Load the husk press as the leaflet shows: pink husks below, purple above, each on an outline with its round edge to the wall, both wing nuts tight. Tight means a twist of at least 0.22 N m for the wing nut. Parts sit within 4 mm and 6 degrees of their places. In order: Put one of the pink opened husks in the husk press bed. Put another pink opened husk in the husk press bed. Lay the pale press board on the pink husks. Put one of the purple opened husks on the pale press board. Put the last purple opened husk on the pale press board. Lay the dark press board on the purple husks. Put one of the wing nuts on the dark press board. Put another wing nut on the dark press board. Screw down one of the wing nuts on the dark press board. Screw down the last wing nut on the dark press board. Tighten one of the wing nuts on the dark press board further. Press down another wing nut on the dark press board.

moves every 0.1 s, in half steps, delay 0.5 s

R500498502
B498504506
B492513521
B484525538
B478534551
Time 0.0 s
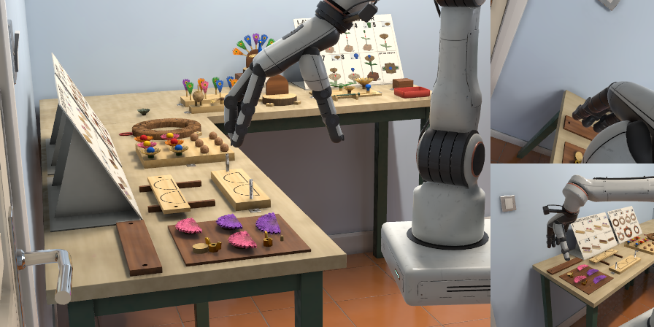C515 R516577578501600500400501499136t521485675i530648677m506649678r482650673l460647646e609521667

B476537556
B478534554
B483526542
B490516526
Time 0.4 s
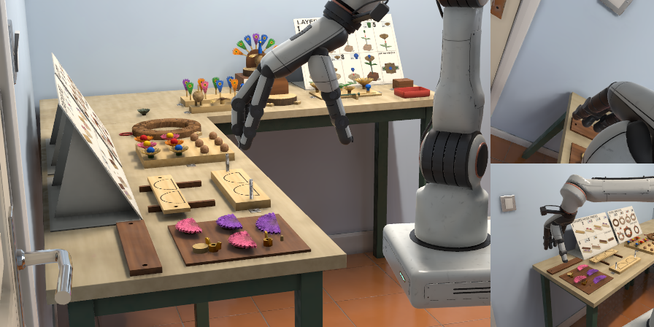C515 R522577570501600500400501495136t521485675i530649677m506649678r482650673l460647646e610521664

hold
hold
hold
hold
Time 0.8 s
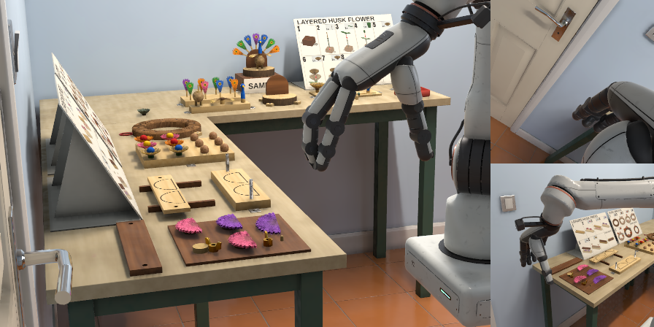C515 R547577542501600501402501480136t521484675i530648677m506649678r482650673l460647646e621521648

hold
hold
hold
Rm500499500
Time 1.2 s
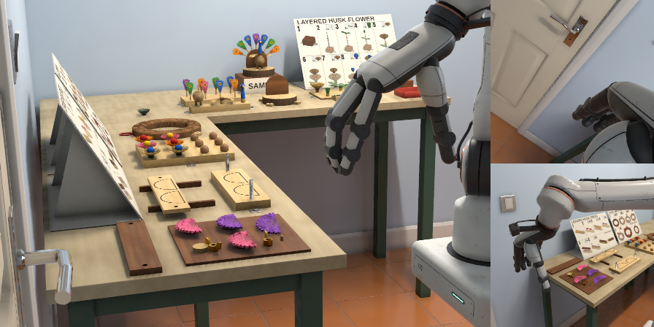C515 R554577536500600501403501476136t521484675i530648677m506649678r482650673l460647646e624521644

Ri498500500m500483501r500491501l500499501
Ri495500500m500439481r500454496l502475509
Ri493500499m502420447r502415462l507431500
Ri494500499m503442437r503427433l510414462
Rm502478457r503463435l506444435
Rm501495483r501493467l503481448
